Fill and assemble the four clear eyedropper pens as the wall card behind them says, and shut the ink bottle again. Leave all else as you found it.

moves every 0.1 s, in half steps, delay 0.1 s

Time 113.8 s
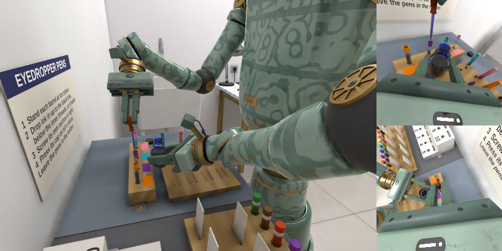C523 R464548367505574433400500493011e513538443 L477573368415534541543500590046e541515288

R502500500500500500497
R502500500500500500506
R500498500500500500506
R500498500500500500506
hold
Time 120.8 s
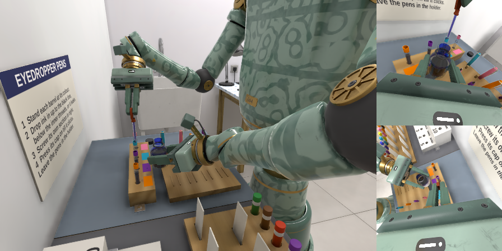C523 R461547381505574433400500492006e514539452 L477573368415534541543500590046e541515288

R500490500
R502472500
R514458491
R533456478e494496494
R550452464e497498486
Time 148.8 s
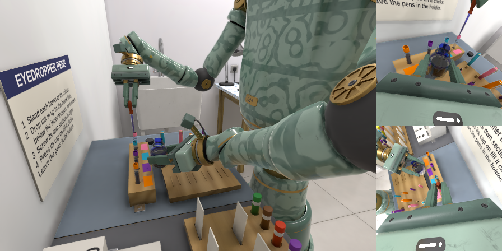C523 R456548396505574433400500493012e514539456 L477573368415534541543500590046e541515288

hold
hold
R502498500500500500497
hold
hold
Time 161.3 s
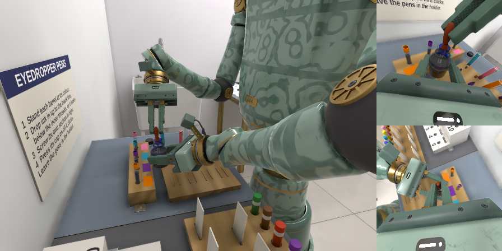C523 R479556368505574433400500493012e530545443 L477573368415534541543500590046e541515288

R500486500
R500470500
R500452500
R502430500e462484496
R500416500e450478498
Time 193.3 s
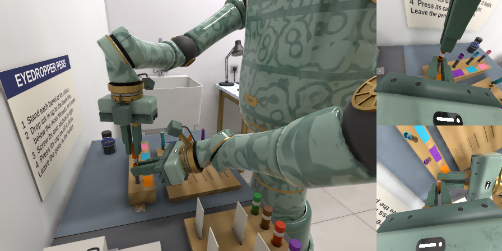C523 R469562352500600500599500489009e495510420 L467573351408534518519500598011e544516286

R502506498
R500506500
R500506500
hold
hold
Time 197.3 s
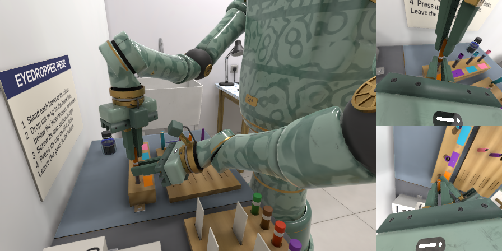C523 R469564352500600500558500581017e505518414 L467573351408534518519500598011e544516286

R500500500500384500500
R500498500500382500500
R502498500500382498500
R500498502500384498500
R500500502500382500500
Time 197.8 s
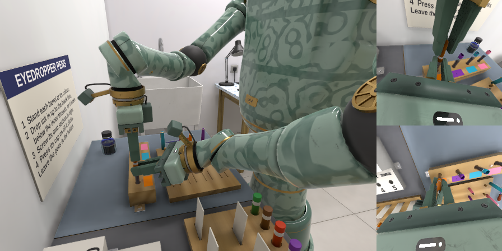C523 R469564352500600500453500589017e501516416 L467573351408534518519500598011e544516286

R500500500500382500500
R500498500502382500500
R500498500502382500500
R500500500500382500500
R500500500500382498500
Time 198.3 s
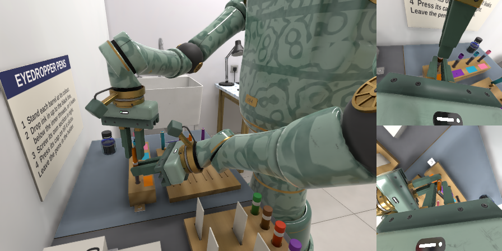C523 R469564352500600500400500496017e499515418 L467573351408534518519500598011e544516286

R500498500500384498500
R502498498500382500500
R502498500500382500500
R500498500500382500500
R500500500500382500500
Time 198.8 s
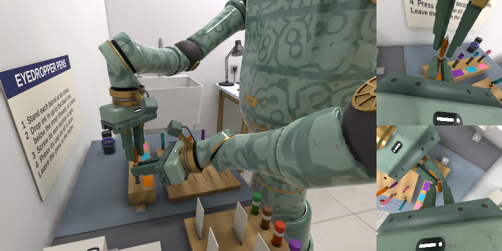C523 R469564352500600500460500408017e497513418 L467573351408534518519500598011e544516286

R500500500500382500500
R500498500500384500500
R500498500500384500500
R500500500502382500500
R502500500502382500500
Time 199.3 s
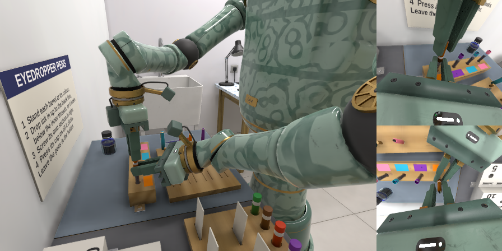C523 R469564352500600500565501424017e496512419 L467573351408534518519500598011e544516286

R502498500500382498500
R500498500500392498500
R500498500500432500500
hold
hold
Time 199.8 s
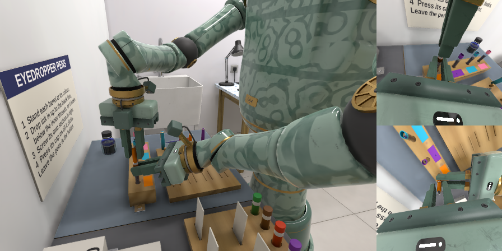C523 R469563352500600500599500489017e495511419 L467573351408534518519500598011e544516286

hold
R500500500500550500483
R500500498500600500500
R500500498500616500500
R500500498498618500500
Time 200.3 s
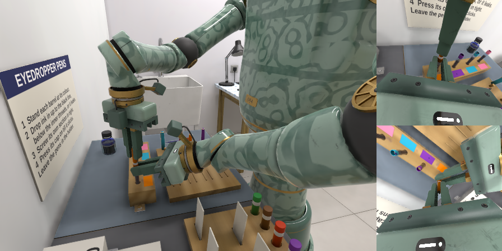C523 R469563352500600501576500435009e496511419 L467573351408534518519500598011e544516286

R500500498498616502500
R500500500500618502500
R500500500500618500500
R498500500498618500500
R498500500500618502500
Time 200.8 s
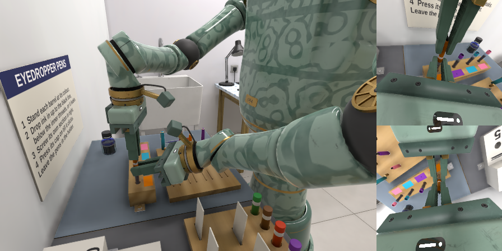C523 R469564352500600500475500403009e497512418 L467573351408534518519500598011e543516286

R498500500500618500500
R498500500500616500500
R500502502500616502500
R500502502500618502500
R500502502500618500500
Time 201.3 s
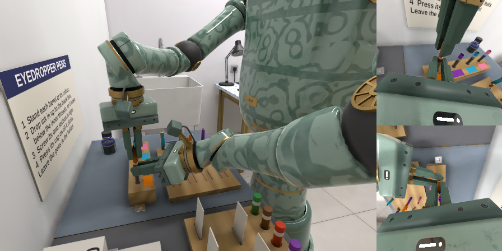C523 R469564352500600500402500480009e498514418 L467573351408534518519500598011e543516286

R500502502500618500500
R500502502500618500500
R500502502500616500500
R500502502500618500500
R502502502500620502500
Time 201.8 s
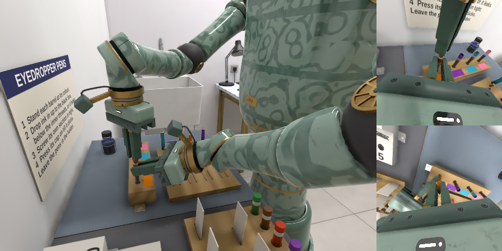C523 R469564352500600500439500579009e501516416 L467573351408534518519500598011e544516286

R502502502500618502500
R502502502498616500500
R502502502498618500500
R504502500500618500500e510506494
R504502500500610500500
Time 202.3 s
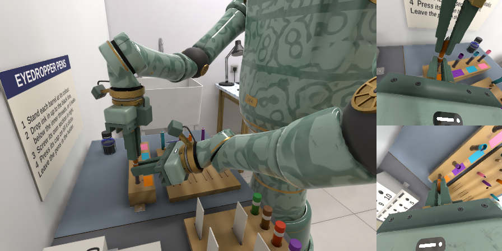C523 R469564352499600500546501589009e504518415 L467573351408534518519500598011e544516286

R504502500500566500500
R504502500500524498500
hold
hold
R500500500500500500500
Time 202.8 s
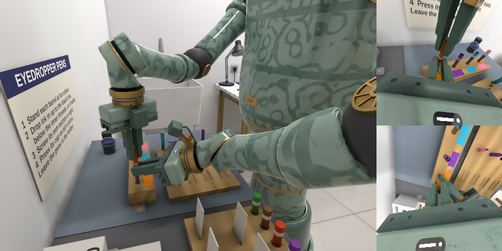C523 R469564352499600500570500571009e505518414 L467573351407534518519500598011e544516286

hold
hold
hold
R500500500500500500500
hold
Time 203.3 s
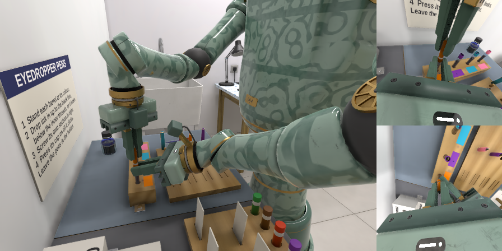C523 R469564352500600500571500571009e505518414 L467573351408534518519500598011e544516286

hold
hold
R502500500500490500510
R502500500500448500508
R504502500500404500500
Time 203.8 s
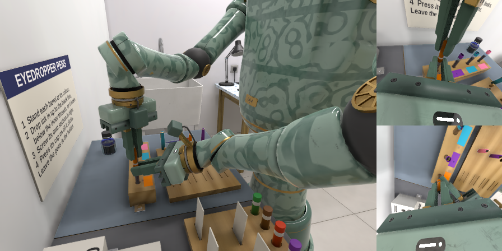C523 R469564352500600500558500582017e504518414 L467573351408534518519500598011e544516286

R502500500500386500500
R500500498500382498500
R500500500500382498500
R500500500500384500500
R502500500500384500500
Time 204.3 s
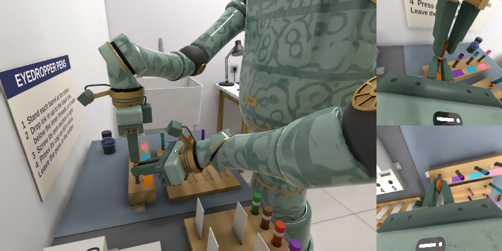C523 R469564352500600500453500588017e501516417 L467573351408534518519500598011e544516286

R502498500500382500500
R500498500500380500500
R500500500500382500500
R500500500502382500500
R500498500502382500500
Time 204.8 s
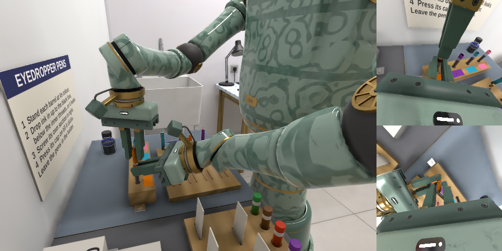C523 R469564352500600499400500508017e499515418 L467573351408534518519500598011e544516286

R500498498500382498500
R500500500500382498500
R502500500500382500500
R500500500500382500500
R500500500500382500500
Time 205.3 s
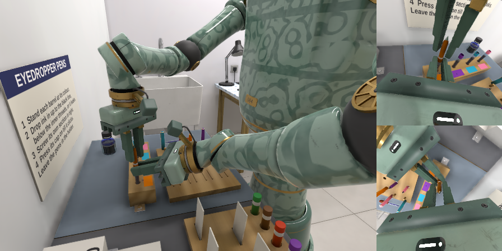C523 R469564352500600500460500408017e497513418 L467573351408534518519500598011e544516286

R500498500500382500500
R500498500500382500500
R500500500500384500500
R500500500500384500500
R500500500500382500500
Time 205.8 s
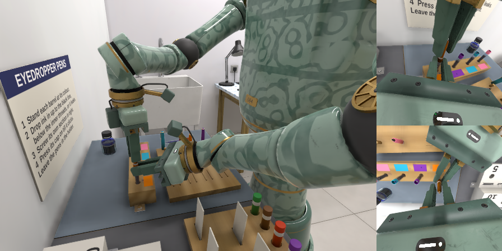C523 R469564352500600500565500424017e496512419 L467573351408534518519500598011e544516286

R500500500500382500500
R500498500500390500500
R502498500500432500500
R502500500500476500500
hold
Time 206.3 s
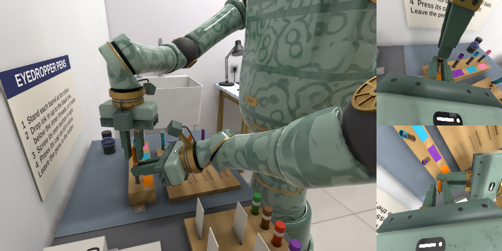C523 R469564352499600500599501489017e496511419 L467573351408534518519500598011e544516286

hold
R500500500500552500483
R500500500500600500500
R500500500500618500500
R500500500500618500500
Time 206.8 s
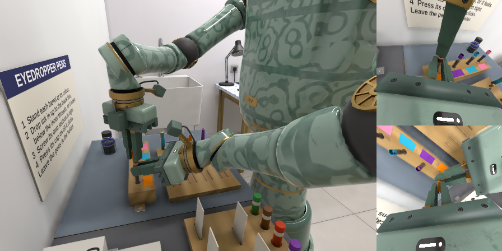C523 R469565352500600500576500435009e496511419 L467573351408534518519500598011e544516286

R500500500500618500500
R500500500500618502500
R502500500500618502500
R502500500500620500500
R502500500500618500500
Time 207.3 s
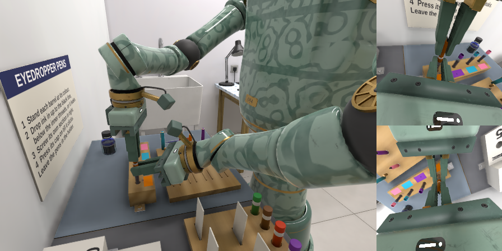C523 R469565352500600501475500403009e497513418 L467573351408534518519500598011e544516286

R502500500500618500500
R502500500498618500500
R502500500498618500500
R502500500500618500500
R502500500500618500500
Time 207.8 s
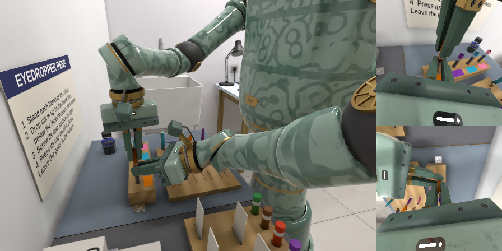C523 R469565352500600500402500480009e499514417 L467573351408534518519500598011e544516286

R502500500498618500500
R502500500498618500500e502504500
R502500500500618500500
R502500500498618500500
R502500500498618500500
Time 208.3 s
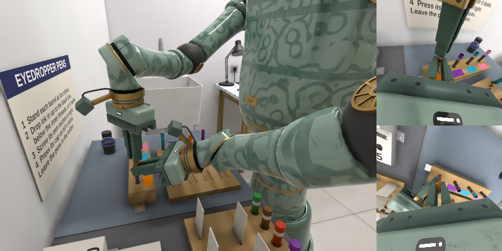C523 R469565352500600500440500580009e501516417 L467573351408534518519500598011e544516286

R502500500500616500500
R500500500500618500500
R502500498498620500500
R502502500498618500500
R502502500500610500500
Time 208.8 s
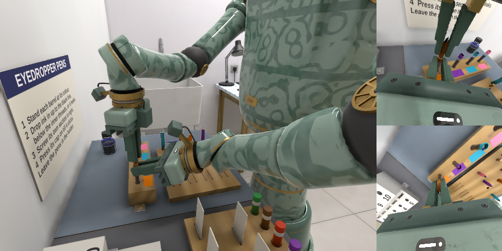C523 R469565352500600500546500589009e504518415 L467573351408534518519500598011e544516286

R502502500500566500500
R502500500500522500500
R502500500500504500500
hold
hold
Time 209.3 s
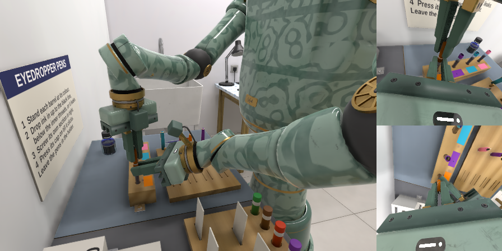C523 R469565352500600500570500571009e506519414 L467573351408534518519500598011e544516286

R502500500500450500510
R500500500500400498508
R500500500500382498500e479488511
R500498500500382500500
R500498500500382500500
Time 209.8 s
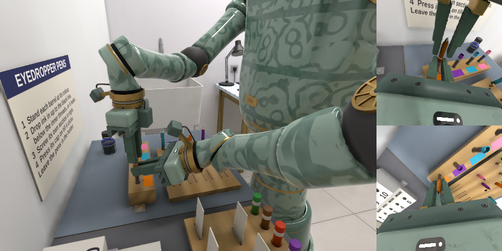C523 R469565352500600500496500600017e502517416 L467573351408534518519500598011e544516286

R500498500500382498500
R500500500500382498500
R500500500500382500500
R500498500500382500500
R502498500500382500500
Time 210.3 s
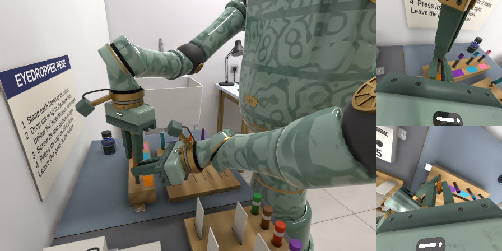C523 R469565352500600500408500540017e500515417 L467573351408534518519500598011e544516286

R500498500500382500500
R500498500500382500500
R500500500500382500500
R502500500500382500500
R500498500502384500500
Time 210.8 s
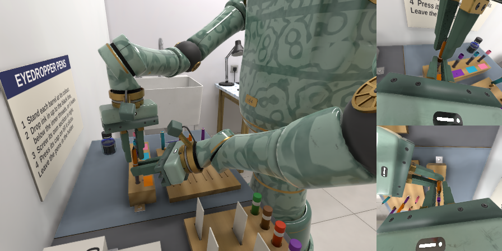C523 R469565352500600500424500435017e498513418 L467573351408534518519500598011e544516286

R500498500502382500500
R500500500500382498500
R500500500500384498500
R500498500500382500500
R502498500500382500500
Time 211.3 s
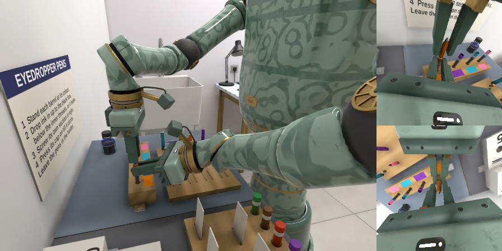C523 R469565352500600501525501403017e497512418 L467573351408534518519500598011e544516286

R500498500500382500500
R500498500500382500500
R500500500500382498500
R500500500500390498500
R502498500498432500500
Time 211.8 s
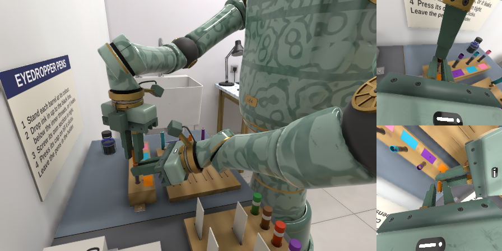C523 R469565352500600501598500479017e496511419 L467573351408534518519500598011e544516286

R502498500498476500500
hold
hold
R500500500500550500483
R500500500500600500500
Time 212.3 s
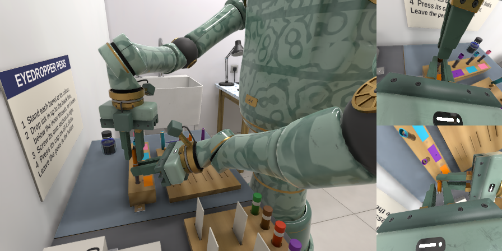C523 R469565352500600500597500474010e496511419 L467573351408534518519500598011e544516286

R500500500502616502500
R500500500500618500500
R500500500500620500500
R500500500500618502500
R500500500500618502500
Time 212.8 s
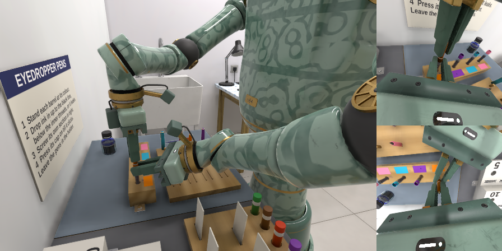C523 R469565352500600501520501402009e497512418 L467573351408534518519500598011e544516286

R500500500500618500500
R500500500500620500500
R500500500498618502500
R502500500498616502500
R502502500500618500500
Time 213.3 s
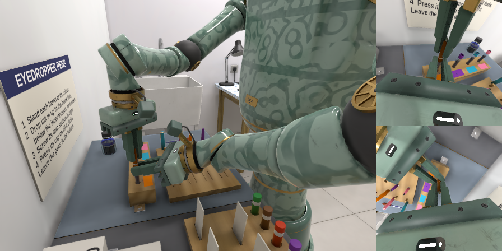C523 R469565352500600500420500440009e498514418 L467573351408534518519500598011e544516286

R500502500500618500500
R500502500498618500500
R502502500498618500500
R502502500500618500500e504504500
R502502500500618500500
